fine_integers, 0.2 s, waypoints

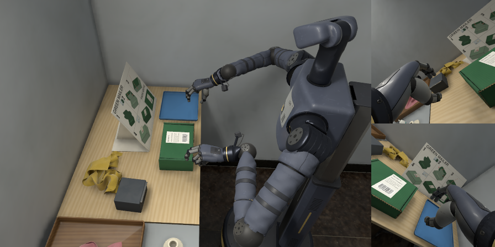R 517 -237 992, 25 6 -97, 94 23 26, 51, tips 14 14 124, 24 79 125, 7 79 125, -10 40 67, -21 39 60. L 436 145 992, 57 7 -82, -81 -9 -58, 50, tips 15 -14 124, 23 -79 125, 6 -79 125, -10 -40 66, -22 -39 60. Base. Camera 296 906 1949, 17 -70 -69, -97 -24 1
51673,-23726,99218,18290,23358,3065,5062,1446,1386,12408,2353,7950,12518,665,7945,12503,-992,4009,6651,-2118,3893,5963,43573,14494,99171,-19605,17454,-5497,4959,1489,-1444,12449,2336,-7877,12516,586,-7929,12544,-1033,-3984,6593,-2177,-3886,5980,0,0,0

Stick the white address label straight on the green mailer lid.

done
